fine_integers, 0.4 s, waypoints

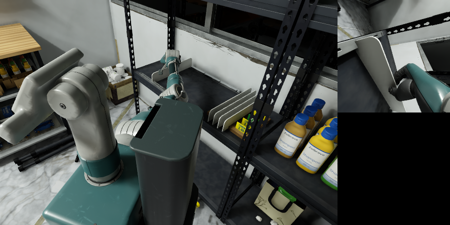R 204 -954 723, -23 -59 -77, 89 -45 9, 0, tips 15 39 124, 24 53 126, 7 53 125, -10 43 56, -22 42 51. Base. Camera -159 205 1360, 23 -73 -64, -95 -32 1
20436,-95399,72343,22562,13328,-7337,0,1505,3924,12409,2424,5336,12552,663,5306,12519,-980,4296,5594,-2179,4198,5101,0,0,0

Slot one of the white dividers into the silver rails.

20382,-95501,71804,22651,13348,-7205,0,1694,5575,11739,2247,4652,12298,568,4483,12127,-990,4319,5572,-2108,4119,5085,3,4,-3
